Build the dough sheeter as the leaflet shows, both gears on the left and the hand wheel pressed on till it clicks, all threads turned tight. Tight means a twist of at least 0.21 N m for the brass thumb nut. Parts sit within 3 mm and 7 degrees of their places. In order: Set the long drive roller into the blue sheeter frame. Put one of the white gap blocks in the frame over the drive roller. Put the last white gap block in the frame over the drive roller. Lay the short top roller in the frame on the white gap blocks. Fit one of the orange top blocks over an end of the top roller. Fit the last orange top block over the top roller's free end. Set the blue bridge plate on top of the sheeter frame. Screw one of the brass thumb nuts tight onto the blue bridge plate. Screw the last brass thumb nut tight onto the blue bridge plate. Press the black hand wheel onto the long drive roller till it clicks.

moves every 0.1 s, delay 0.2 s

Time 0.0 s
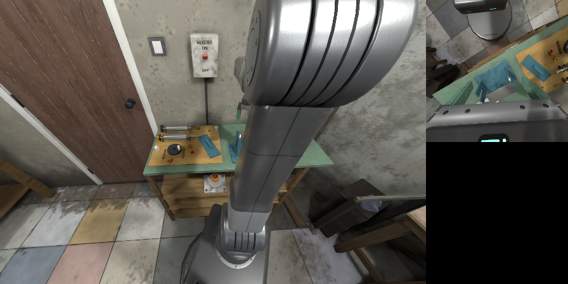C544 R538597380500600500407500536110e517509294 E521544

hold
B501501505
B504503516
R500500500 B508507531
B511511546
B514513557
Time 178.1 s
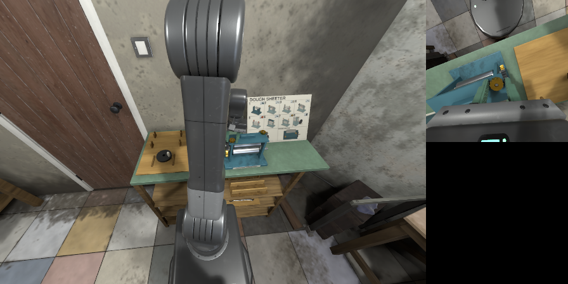C544 R520628385500600500400500498036e494512317 E495544

R500500500500449500500
R499500499500449500500
R499499499500448500500
R500499499500448499500
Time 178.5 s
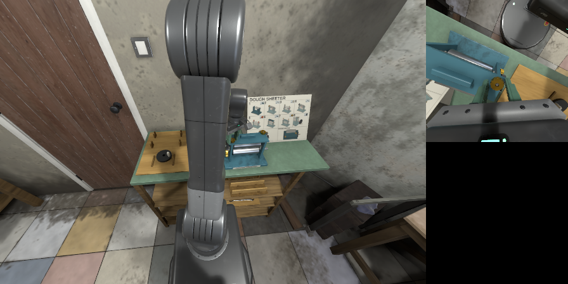C544 R520628385500600500438500421036e494512317 E495544

R500500500500448499500
R500500500500448500500
R500500499500448500500
R500499499500449500500
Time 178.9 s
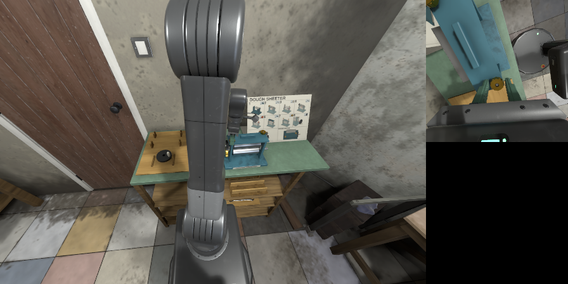C544 R520628385500600500504500400036e494512317 E495544

R499499499500450500500
R499500499500458500500
R500500499500468500500
R500500500500476500500
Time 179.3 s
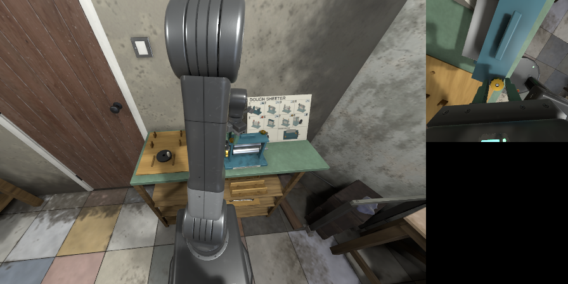C544 R520628385500600500571500430036e494512317 E495544

R501500500500482500500
R500500499500490500500
R500500499
hold
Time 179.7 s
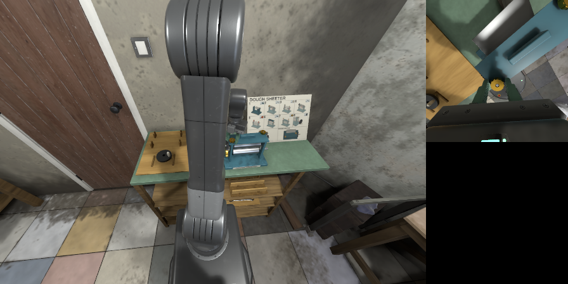C544 R520628385500600500591499458036e494512317 E495544

R500500499500500500464
hold
hold
hold
hold
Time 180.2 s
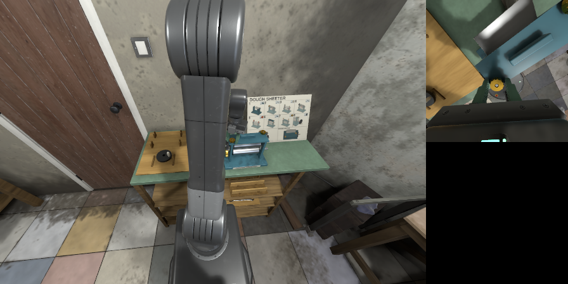C544 R520628385500600500591500459030e494512317 E495544

R500499500
hold
hold
hold
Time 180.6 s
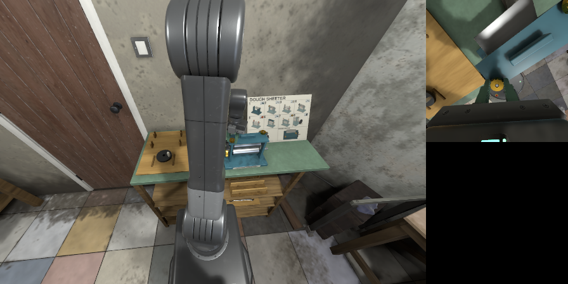C544 R520628385500600500591500459028e494512317 E495544

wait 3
R500498499500513500500
R500498499500527500500
R500498499501539500500
R500498499501548500500
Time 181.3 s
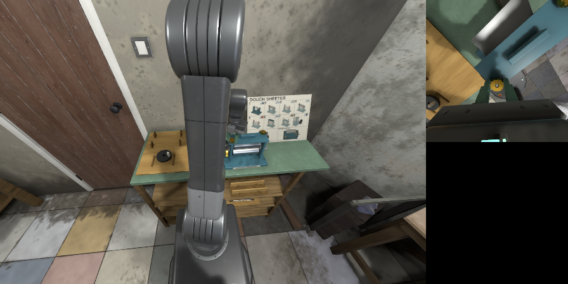C544 R520628385500600499581500441028e494512317 E495544

R500498499500552500500
R500498499500553500500
R500498499500553500500
R500498500500553500500
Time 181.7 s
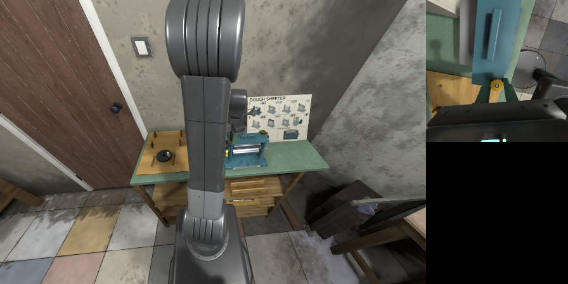C544 R520628385500600500518500402028e494512317 E495544

R500498500500553500500
R500498500500553500500
R500498500500553500500
R500498500500553500500
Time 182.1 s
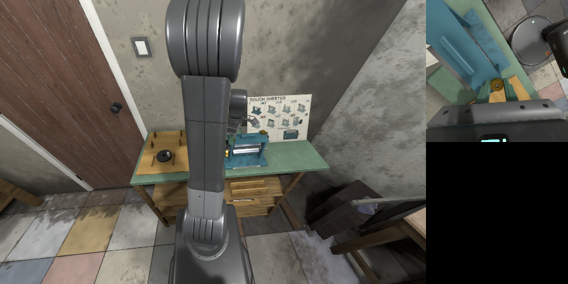C544 R520628385500600500433500426028e494512317 E495544

R500498500500553500500
R500498500500553500500
R500498500500553500500
R500498500500553500500
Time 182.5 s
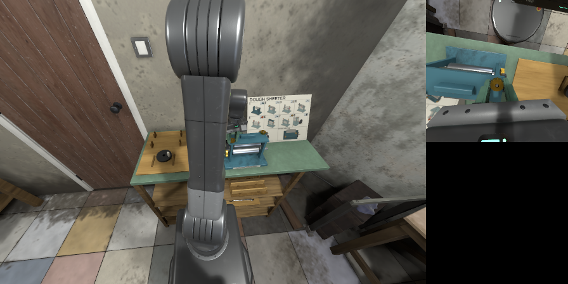C544 R520628385500600500401500487028e494512317 E495544

R501498500500553500500
R501498500500550500500
R501498500500538500500
R501498500500525499500
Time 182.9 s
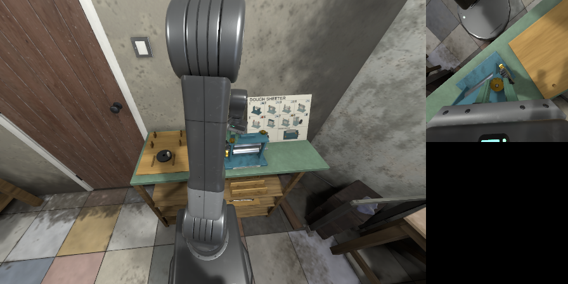C544 R520628385500600500421500561028e494512317 E495544

R501498500500518499500
R501498500500517500500
R501498500500518500500
R501498500500520499500
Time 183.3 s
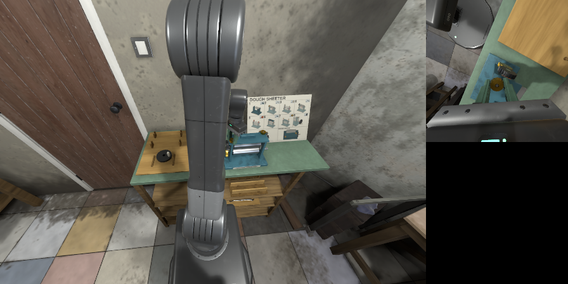C544 R520628385500600499445500584028e494512317 E495544

R501498500500532499500
R501498500500545499500
R501498500500552499500
R501498500500553499500
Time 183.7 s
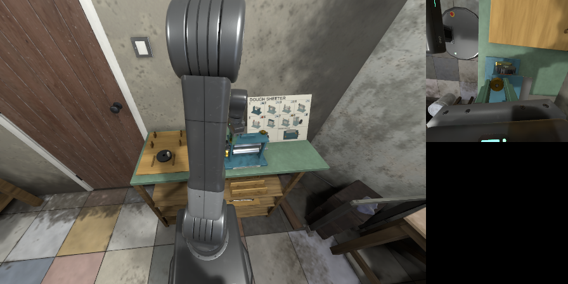C544 R520628385500600500491500600028e494512317 E495544

R501498500500553499500
R501498499500550499500
R501498499500538500500
R501498499500525500500
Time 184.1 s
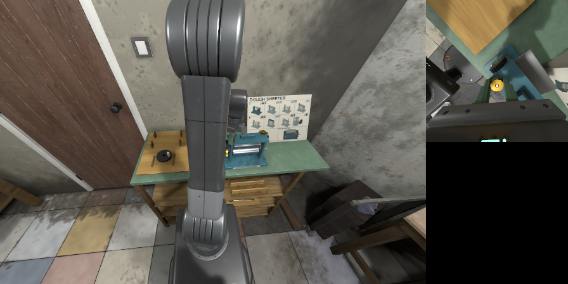C544 R520629385500600500570500571028e494512317 E495544

R501497499500519500500
R501497499500517500500
R501497499500517500500
R501497499500518500500
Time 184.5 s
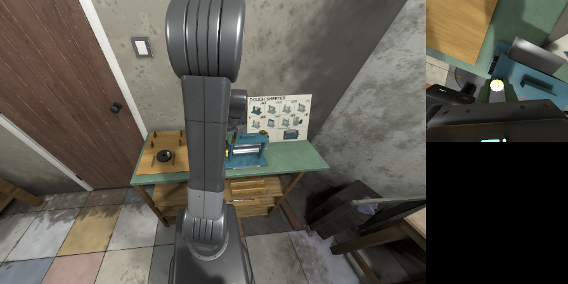C544 R520629385500600500586500551028e494512317 E495544

R501497499500522500500
R501497499500525499510
R501497499500516499508
R501497499500505500500
